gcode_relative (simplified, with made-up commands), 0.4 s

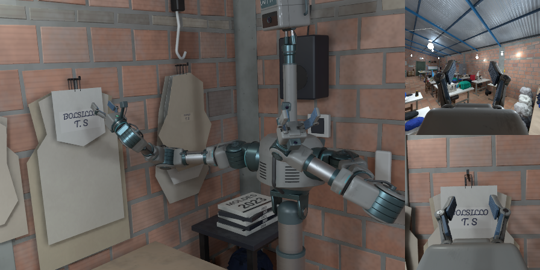R 404 -655 1638, -5 -81 58, -100 7 1, 70. L 486 281 1641, 60 56 57, 68 -73 -1, 70. Base. Camera 1447 739 1775, -76 -63 -17, -63 78 -5

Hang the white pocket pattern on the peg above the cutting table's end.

T1 G91 G1 X-1.9 Y14.6 Z-8.3
